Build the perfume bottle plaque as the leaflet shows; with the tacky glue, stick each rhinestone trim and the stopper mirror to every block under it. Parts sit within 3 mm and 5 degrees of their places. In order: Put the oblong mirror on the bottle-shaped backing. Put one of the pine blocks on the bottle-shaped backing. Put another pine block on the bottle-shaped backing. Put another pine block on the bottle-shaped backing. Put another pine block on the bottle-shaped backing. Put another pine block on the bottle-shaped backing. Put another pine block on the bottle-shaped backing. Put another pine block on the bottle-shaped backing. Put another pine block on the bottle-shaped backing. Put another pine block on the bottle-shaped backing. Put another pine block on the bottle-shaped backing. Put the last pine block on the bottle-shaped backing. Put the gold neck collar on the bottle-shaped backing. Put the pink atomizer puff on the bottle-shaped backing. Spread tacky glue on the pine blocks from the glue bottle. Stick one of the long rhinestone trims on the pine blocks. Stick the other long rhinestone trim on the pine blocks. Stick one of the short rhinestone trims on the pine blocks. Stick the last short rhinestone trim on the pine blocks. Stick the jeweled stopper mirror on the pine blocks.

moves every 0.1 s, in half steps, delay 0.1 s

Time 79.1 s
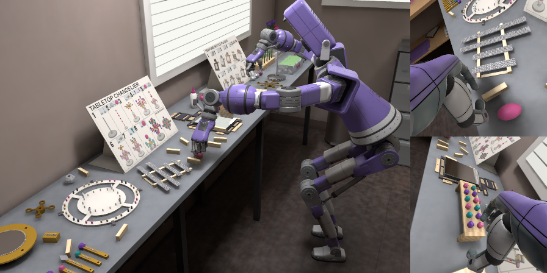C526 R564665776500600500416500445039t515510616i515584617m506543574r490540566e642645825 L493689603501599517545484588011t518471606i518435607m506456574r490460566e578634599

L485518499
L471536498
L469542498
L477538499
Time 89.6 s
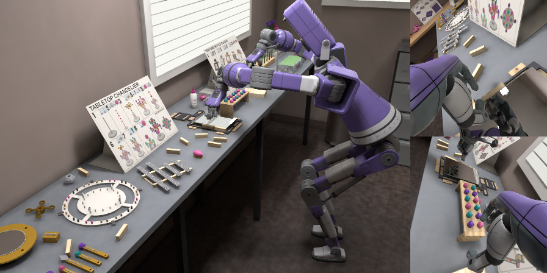C526 R564665776500600500416500445039t515510616i515584617m506543574r490540566e642645825 L507686683500600500564500576011t518471606i517435608m507456574r490460566e559625637

L525464484500560500500e529472424
L527466484500558500500
L531468481500558500500
L531474481502556500500
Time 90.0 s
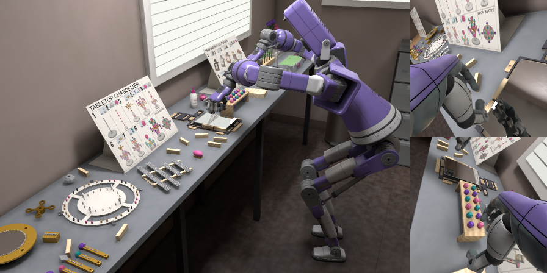C526 R564665776500600500416500445039t515510616i515584617m506543574r490540566e642645825 L513679680499600500589501546011t518471606i517435608m507456574r490460566e566620621

L534476478502558498500
L536478478500558498500e545520421
L538478476500558500500e548524427
L538482476500558500500
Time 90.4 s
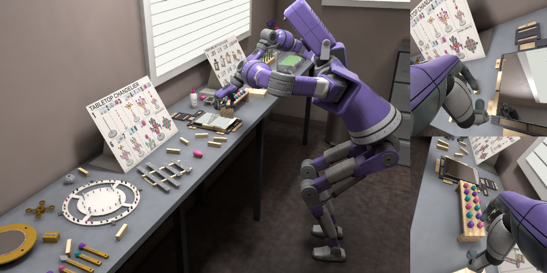C526 R564665776500600500416500445039t515510616i515584617m506543574r490540566e642645825 L521674675500600500600500499011t518471606i517435608m507456574r490460566e576624604

L540482475502560500500
L540484475502558498500e550534445
L540482475500558498500e545534454
L540482475500558498500e547522459
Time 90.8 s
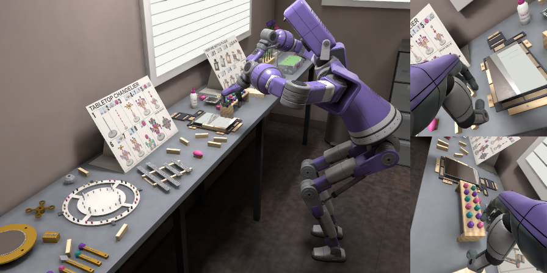C526 R564665775500600500416500445039t515510616i515584617m506543574r490540566e642645825 L530670669499600500589500455011t518471606i517435608m507456574r490460566e587630592

L538484476500558498500
L536484476500556500500
L534484478502552500500
L529486482500542498500
